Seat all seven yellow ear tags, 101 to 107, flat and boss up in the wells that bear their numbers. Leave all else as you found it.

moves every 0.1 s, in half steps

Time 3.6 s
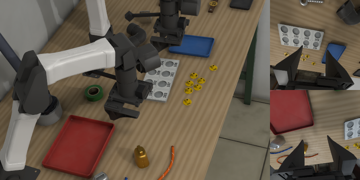C545 R457749475499600502535499593075 L490748543500600498537502593075

L500500500500500500460
L511500494495508497460
L527500484488522492460
L541498479481538489480
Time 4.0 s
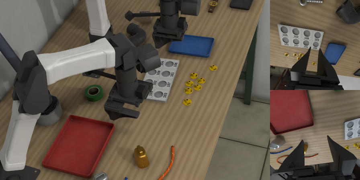C545 R457749475499600502535499594075 L490748543500600497538502592026

L554498474476550485500
L562498471473558483500
L563498469473560481500
L561500469473562481500
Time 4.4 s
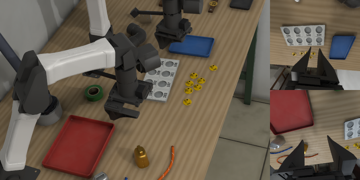C545 R457749475499600502535499594075 L494748541503599489557508582025

L558500470474564479500
L558502470474564479500
L558504470475566478500
L553512472474566479500
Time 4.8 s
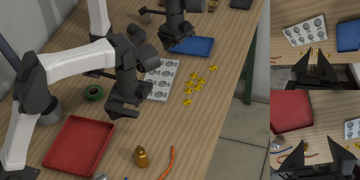C545 R457749475499600502535499594075 L500749538504597478579510560025

L543522474475566482500
L539528474475566482500
L537534473477566483500
L535538472476566485500
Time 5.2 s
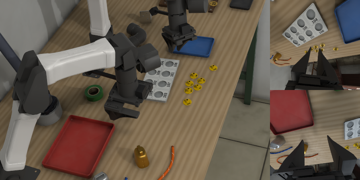C545 R457749475499600502535499594075 L504751535505595468593507535025

L537538473476566485500
L539538472475564482500
L540540475475562482500
L539542472476560480500
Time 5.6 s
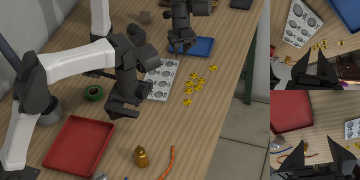C545 R457749475499600502535499594075 L508754533501592461599503511025

L539548474475558482500
L537550473475556482500
L536552475473556481500
L531552475475550482500
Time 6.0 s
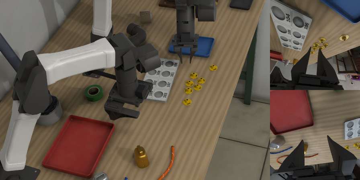C545 R457749475499600502535499594075 L513759531497588453599496487025

L528550478476544485500
L530542474
L542530466488522492500
L543520465
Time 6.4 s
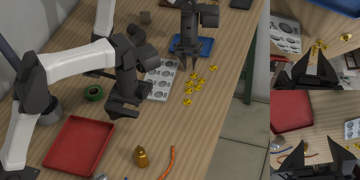C545 R457749475499600502535499594075 L515766528492585448595492471025

L543508469494508495500
L528500482495504496500
L504504495499500502500
L493510501501500507500
L490510502
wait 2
L496520498501500507500
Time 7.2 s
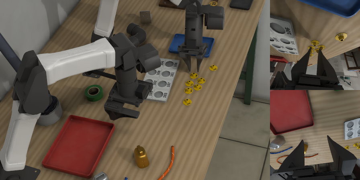C545 R457749475499600502535499593075 L519767527492585448595491470025

L501530498
L501538498500500509500
L501540498502500510500
L503532497
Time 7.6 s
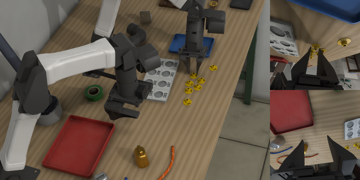C545 R457749475499600502535499594075 L518770527488585449595495470025

hold
L508512497
L508512497500500500475
hold
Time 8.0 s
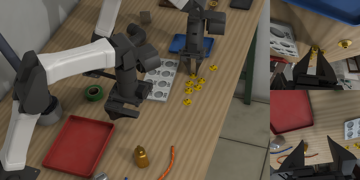C545 R457749475499600502535499593075 L518771527488585449595495470011

hold
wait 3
L503480503497498492500
L497452512495496482500
L478436529489496466500
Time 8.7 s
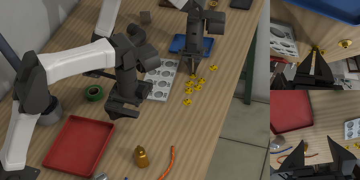C545 R457749475499600502535499594075 L517770528490585449595494471010

L454428547484496453500
L436444567484492449500
L429476573486490454500
L437510559490490473500
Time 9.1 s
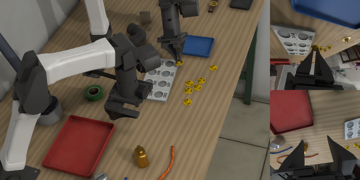C545 R457749475499600502535499593075 L507762537507583445594476477010

L454528538493490490500
L481522518
L498510504494498495500
L507496499496500494500
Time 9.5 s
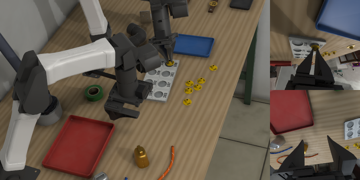C545 R457749475499600502535499594075 L500767543510583445595476482010

L510488498498500495500
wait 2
L504500500500500500500
L499510502499500506500
L488516508503500512500
L479518512508500517500
L491516514508500512500
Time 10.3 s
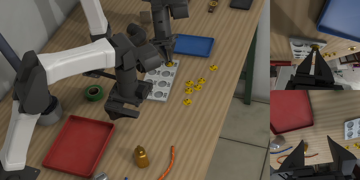C545 R457749475499600502535499593075 L499768543508583445596479482010

L508508512505500503500
L513506510
L514504509505500498500
hold
hold
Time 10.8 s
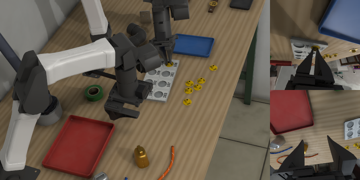C545 R457749475499600502535499593075 L498769543506584446596481482010

L514502509505500498510
L514502509505500498508
hold
hold
L512498508504500495500
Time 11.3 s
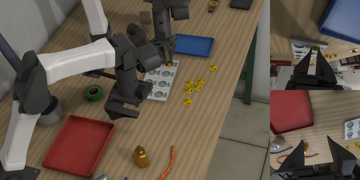C545 R457749475499600502535499593075 L498769543506584446597481482018

L505482504504502486500
L500464500504504478500
L512442488503508466500
L525432474503510466507
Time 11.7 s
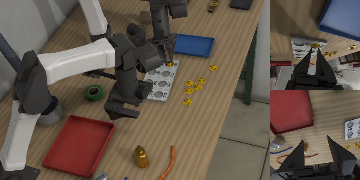C545 R457749475499600502535499593075 L499765543511583445595475481018

L527460455504514486500
L527492437505514513500
L542508423508514530500
L551520413512514541500
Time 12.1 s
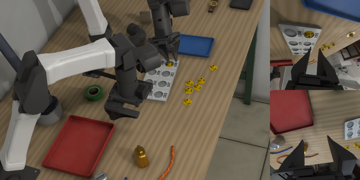C545 R457749475499600502535499594075 L503761534508583444592472473025

L549524417513512539500
L541524426514512533500
L528526445511510525500
L518530462509508518500
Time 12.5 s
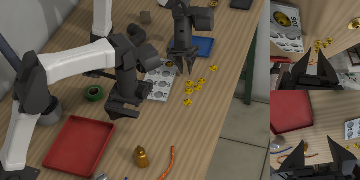C545 R457749475499600502535499594075 L512764521492584447592485464025

L507526479509504513500
hold
L499512497506500507500
L500508500503500503500
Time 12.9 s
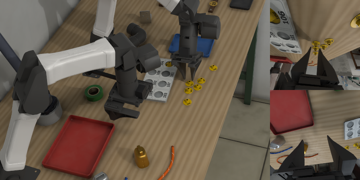C545 R457749475499600502535499593075 L513767518488585448592489462025

L501508503501500503500
hold
L499510502
hold
L500510500
L506518496
L513526495500500500500
L515532496502500501500
L517532497502500501500
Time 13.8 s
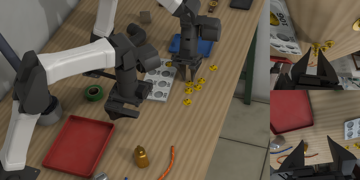C545 R457749475499600502535499593075 L513769518487585448592491462025

L515526496
L514518498500500500500
hold
hold
L513508495499502497475
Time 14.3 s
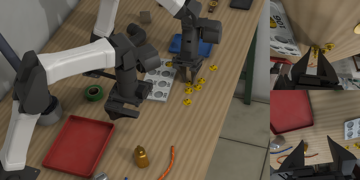C545 R457749475499600502535499593075 L513771518486585449592492462025

hold
hold
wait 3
L507478503496500489500
L499450511494498480500
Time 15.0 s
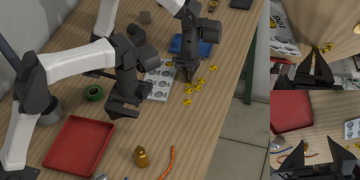C545 R457749475499600502535499594075 L514771518486585449592492462010

L477432520486500467500
L452424533480504458500
L434444547478504457500
L427478552482504463500
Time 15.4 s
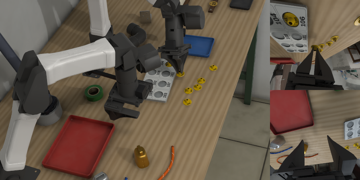C545 R457749475499600502535499593075 L505761524500583444590475463010

L433510544487500481500
L450526532494498495500
L478518514494498499500
L497506503495500497500
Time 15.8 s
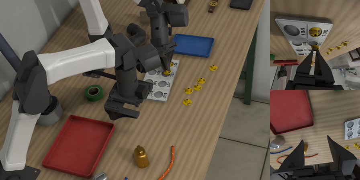C545 R457749475499600502535499593075 L496765530501582443590475465010

L505496498495500496500
L506492496498500495500
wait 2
L490508498498500508500
L478524499501500518500
L475530506503500521500
L474532512508500521500
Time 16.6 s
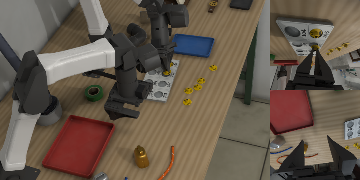C545 R457749475499600502535499593075 L495767530499582443591477465010

L489522510508500512500
L504514506505500503500
L509510504
hold
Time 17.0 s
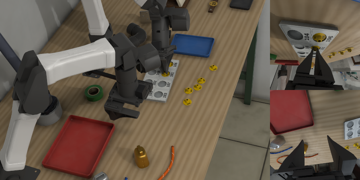C545 R457749475499600502535499593075 L494769531495583444592482465010

hold
L509508504503500499510
L509508504503500499508
hold
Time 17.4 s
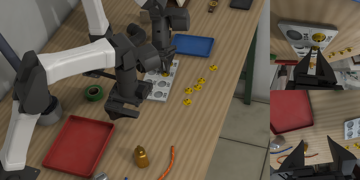C545 R457749475499600502535499593075 L494769531496583444592481465018

hold
L505496503503500493500
L502478501499502482500
L510456493497504474500
L526432481495506467500
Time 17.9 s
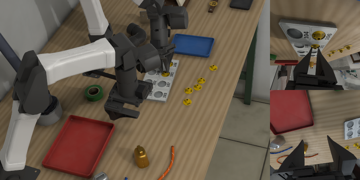C545 R457749475499600502535499593075 L494766530499582443590476465018

L537440467497508477507
L535472452504510500500
L545494441511508518500
L551516433517508534500
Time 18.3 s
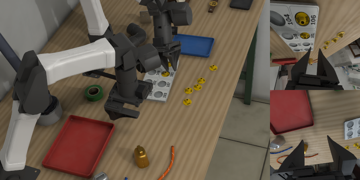C545 R457749475499600502535499593075 L499760524501581442587471460025

L551530433520506538500
L550530439520504533500
L543528449517504525500
L533530462514504517500
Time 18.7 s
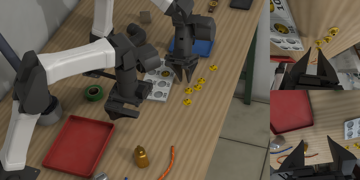C545 R457749475499600502535499593075 L510764511486584447588486455025

L520528476
L507522490509502509500
L501516498
L499512502503500503500
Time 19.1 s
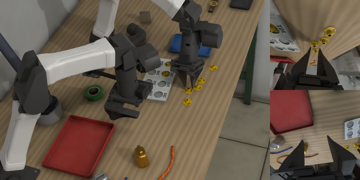C545 R457749475499600502535499593075 L512767509483584449588489453025

L499510502
L499512502501500503500
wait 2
L493518497501502507500
L490524493499502511500
L495530491
L501532489
L503524488
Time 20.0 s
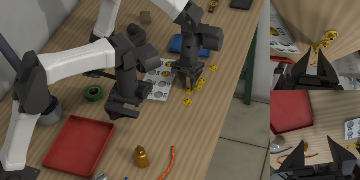C545 R457749475499600502535499593075 L512770509481584450588492453025

L506512487495500502500
hold
L505508489495500502475
hold
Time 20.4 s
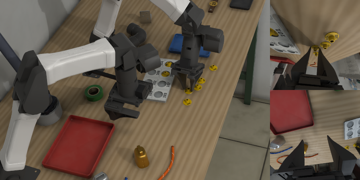C545 R457749475499600502535499593075 L512771509480584450588493453025

L505508489
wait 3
L503478497493500492500
L501452507487498485500
L485438528486498478500
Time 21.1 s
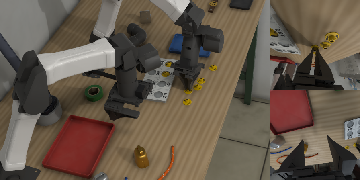C545 R457749475499600502535499593075 L512770509481584449588492453010

L467430553483496475500
L451442583484492473500
L438464606487488476500
L428484619489482477500
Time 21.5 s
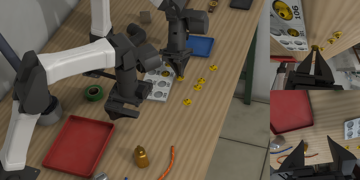C545 R457749475499600502535499593075 L505762521492583445589481459010

L423496619489476475500
L431502607490474473500
L442508592492472474500
L462518568492474483500
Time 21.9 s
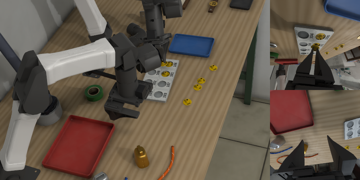C545 R457749475499600502535499593075 L492762540508582443593473474010

L476524546494478495500
L491520524
hold
L504502502497498497500
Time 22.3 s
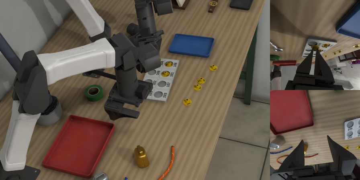C545 R457749475499600502535499593075 L488765546513582444595473483010

L503498499499500497500
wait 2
L489512499499500511500
L480524500500500520500
L474528503503500523500
L474526508505500522500
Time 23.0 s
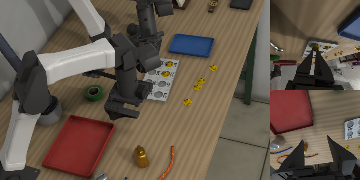C545 R457749475499600502535499593075 L488767547511582444596476484010

L490516508506500511500
L504510511505500503500
L509508509
hold
hold
